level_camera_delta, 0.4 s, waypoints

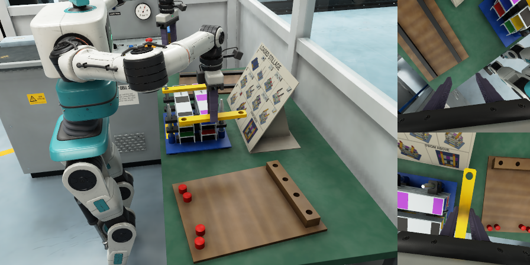R 25 541 931, 0 100 0, 16 0 -99, 29. L -151 501 1481, 0 100 0, -38 0 -92, 68. Base. Camera 1539, -2 55 84, 100 4 0

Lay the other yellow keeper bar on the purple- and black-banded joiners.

R428468577501502501472 L500500500 B500500500
